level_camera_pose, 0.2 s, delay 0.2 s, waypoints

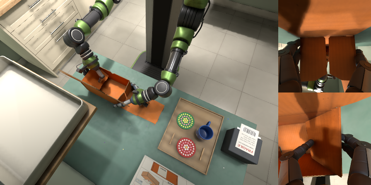R -285 683 392, -14 96 -23, -87 -1 49, 57, tips 0 -37 142, 12 37 143, -12 37 143. L -117 719 310, -72 56 40, -55 -11 -83, 126, tips 0 88 138, 12 -65 146, -12 -63 149. Base. Camera 753, -5 91 40, 100 5 0
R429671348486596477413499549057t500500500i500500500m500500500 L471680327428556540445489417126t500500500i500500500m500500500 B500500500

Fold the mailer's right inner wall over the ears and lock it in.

R428673348487596476413501549034t500506498i500494498m500494498 L471681328428556540445489417119t500467512i500547498m500525503
